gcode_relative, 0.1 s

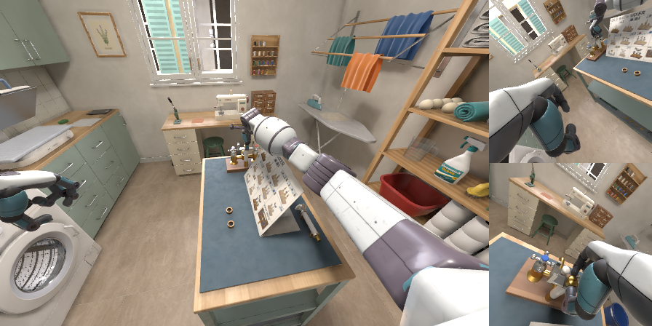R 981 -190 189, -1 -1 -100, 98 -18 -1, 13, tips 24 34 133, 26 80 134, 8 54 90. L 483 422 343, -1 0 -100, -95 30 1, 17, tips 24 -32 133, 25 -85 135, 8 -54 93. Base. Camera 124 -15 707, 79 -15 -59, -18 -98 0

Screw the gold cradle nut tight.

T1 G91 G1 X0.7 Y0.4 Z0.0 A0.0 B0.0 C8.2 S17.0
T1 M100 (thumb) 0.2 1.4 -0.9
T1 M100 (index) -0.1 -1.9 0.0
T1 M100 (middle) 0.0 0.5 2.3
T2 G91 G1 X0.0 Y0.0 Z0.0 A0.0 B0.0 C0.0 S17.3
